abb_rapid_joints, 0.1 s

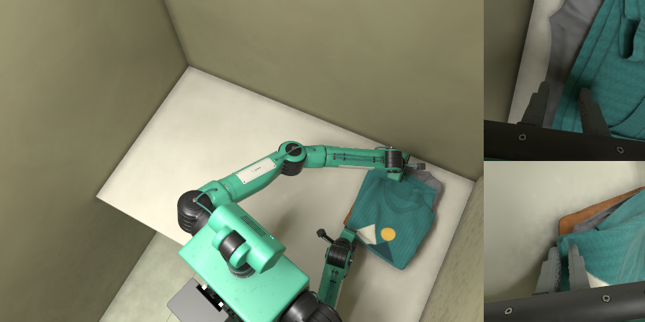R joints -12 6 -24 126 -4 -69 -78, 459 -86 39, 65 23 -72, 71 13 69, 10. L joints 72 -6 -91 40 64 -55 -20, 792 -92 64, 41 -15 -90, -88 -33 -35, 36. Torso joints 681. Base. Camera -40 -313 1792, 23 39 -89, 69 -71 -13
T_ROB_R: MoveAbsJ [-12.1,5.5,-24.1,125.8,-3.7,-68.6,-78.4], vmax, fine, tool0;
T_ROB_R: g_MoveTo 10.1;
T_ROB_L: MoveAbsJ [72.1,-5.8,-90.7,39.7,63.5,-54.6,-19.6], vmax, fine, tool0;
T_ROB_L: g_MoveTo 35.8;
Set_torso [680.6];
Set_base [0.0,0.0,0.0];

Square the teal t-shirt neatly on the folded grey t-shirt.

T_ROB_R: MoveAbsJ [-11.9,5.4,-23.8,125.2,-3.3,-68.7,-78.5], vmax, fine, tool0;
T_ROB_R: g_MoveTo 5.2;
T_ROB_L: MoveAbsJ [71.8,-6.2,-90.9,38.8,63.4,-54.2,-19.9], vmax, fine, tool0;
T_ROB_L: g_MoveTo 36.2;
